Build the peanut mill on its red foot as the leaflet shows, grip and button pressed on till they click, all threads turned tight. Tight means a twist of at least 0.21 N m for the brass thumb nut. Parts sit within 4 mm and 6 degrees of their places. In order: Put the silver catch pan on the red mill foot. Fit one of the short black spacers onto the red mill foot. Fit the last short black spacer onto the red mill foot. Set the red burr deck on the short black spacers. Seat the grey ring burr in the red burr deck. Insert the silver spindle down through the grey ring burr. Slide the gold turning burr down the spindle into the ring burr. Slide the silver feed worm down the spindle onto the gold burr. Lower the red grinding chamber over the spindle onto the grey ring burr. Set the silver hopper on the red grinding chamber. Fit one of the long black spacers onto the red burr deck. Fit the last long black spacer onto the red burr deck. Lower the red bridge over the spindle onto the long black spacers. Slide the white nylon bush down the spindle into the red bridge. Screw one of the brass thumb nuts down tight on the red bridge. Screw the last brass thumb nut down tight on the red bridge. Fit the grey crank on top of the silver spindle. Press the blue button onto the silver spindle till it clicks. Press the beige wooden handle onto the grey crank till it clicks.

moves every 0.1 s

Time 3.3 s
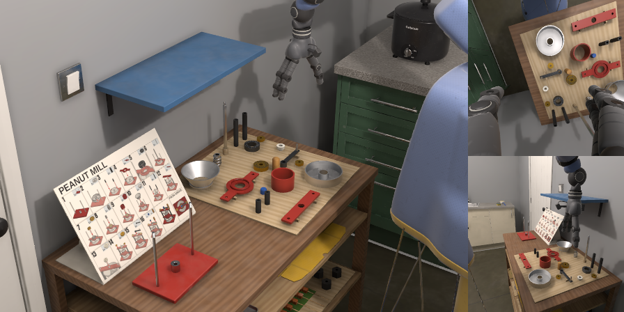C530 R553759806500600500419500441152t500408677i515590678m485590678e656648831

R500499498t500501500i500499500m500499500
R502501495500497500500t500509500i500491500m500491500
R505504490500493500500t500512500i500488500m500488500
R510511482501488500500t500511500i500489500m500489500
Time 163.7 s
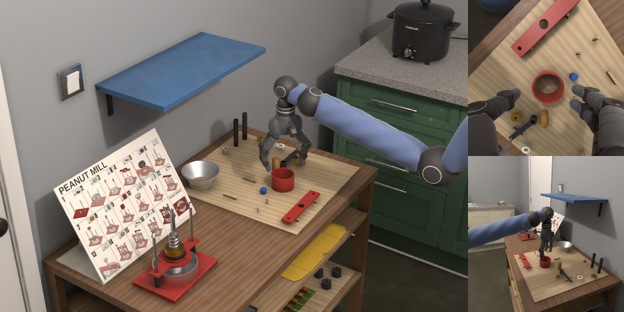C530 R537805762500600500402500479094t500441677i515558678m485557678e644769692

R499511499
R498523500
R499525499
R500519499501500501500
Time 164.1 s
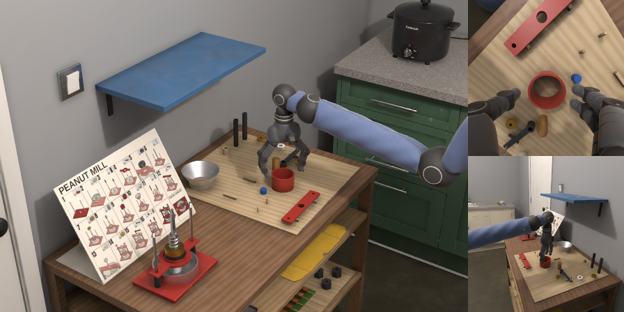C530 R536813762501600499402500479094t500440677i515558678m485557678e645769692

R501510498
hold
R501498499
hold
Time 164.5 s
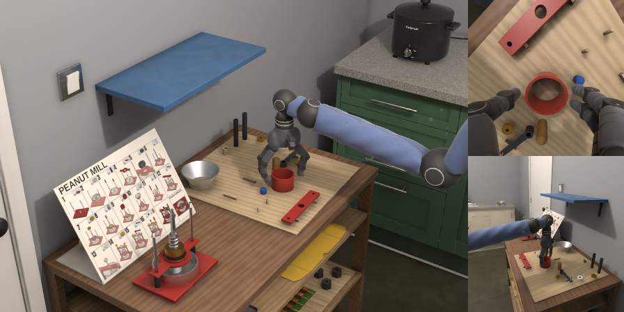C530 R536816762500600500402500479094t500440677i515558678m485557678e646770691

Rt500505500i500496500m500496500
Ri500495500m500495500
R501499499t500505500i500495500m500495500
Ri500495500m500495500
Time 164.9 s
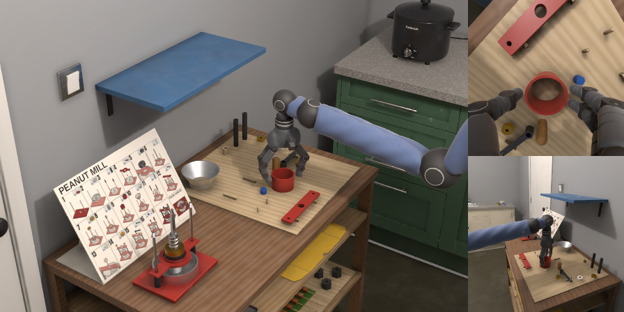C530 R536816762500600500402500478085t500445677i515553678m485553678e646770691

Rt500504500i500495500m500495500
Rt500504500i500495500m500495500
Rt500504500i500495500m500495500
Rt500505500i500495500m500495500
Rt500505500i500495500m500495500
Rt500505500i500499500m500495500
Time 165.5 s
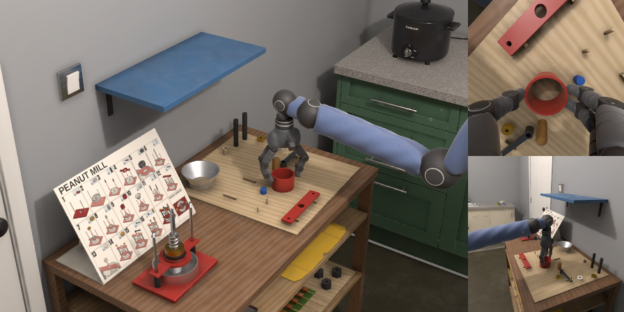C530 R536816762500600500402500478072t500451677i515547678m485545678e646770691

Rt500501500m500499500
Rt500506499i500495500m500496500
Rt500512498i500490499m500491499
Rt500516497i500487498m500488498
hold
R501496499t500516497i500487498m500488498
R500484499
R498470496
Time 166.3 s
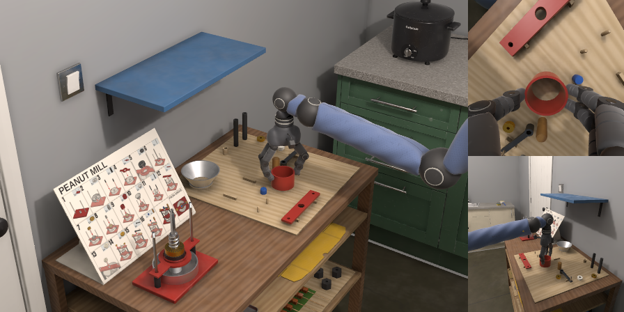C530 R536813762500600500402500479069t500453676i515545678m485544678e645770691

R491460485502500502500
R482456471503500503500
R475457462504500504500
R470461457504500505500
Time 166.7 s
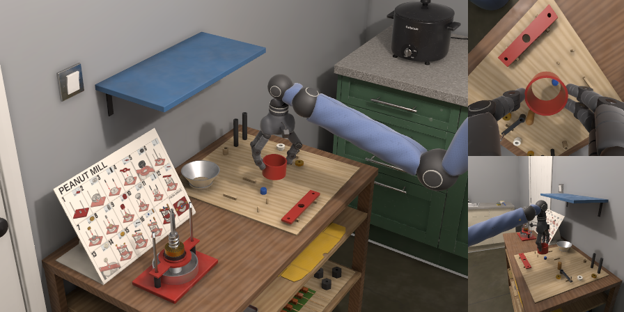C530 R527795749494600505402495478069t500453676i515545678m485544678e643770688

R468466455503500505500
R466468454502500505500
R466471454501500505500
R465473453501500504500
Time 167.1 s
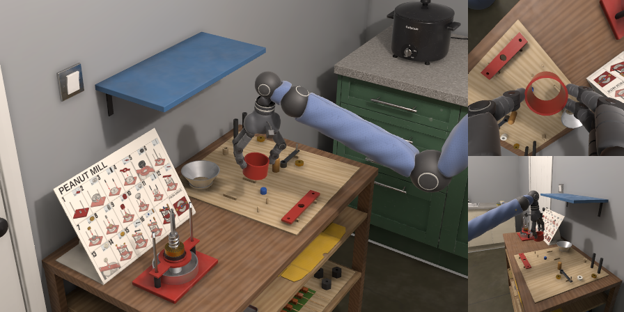C530 R512783729487599509403489478069t500453676i515545678m485544678e637767683

R464474453500500503500
R464475453499500503500
R464475452
R464475452
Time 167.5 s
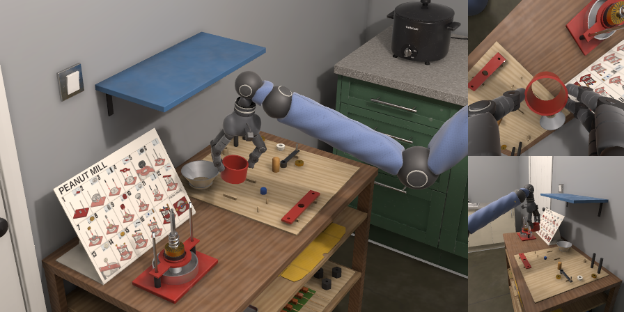C530 R496773707485598509403487478069t500453676i515545678m485544678e625761678

R463476452498500500500
R463477452497500500500
R464477452497500499500
R464477451498499497500
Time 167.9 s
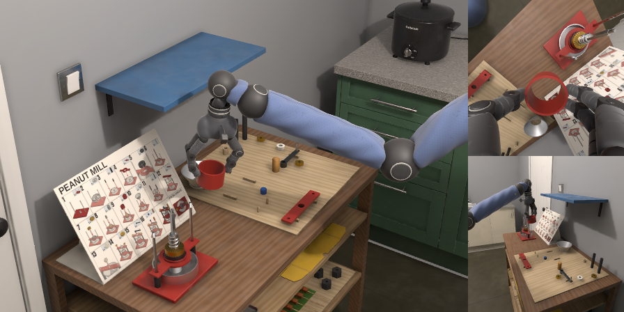C530 R479764686487599505403489479069t500453676i515545678m485544678e611750670

R464476451498499496500
R464476451497500496500
R465477451497500496500
R467479451498500496500
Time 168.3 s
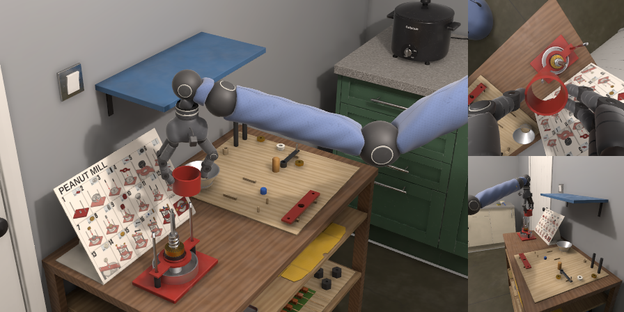C530 R465757667494600502402495479069t500453676i515545678m485544678e594731659

R472485457498500496500
R479493464498500497500
R488504477499500499500
R496512489
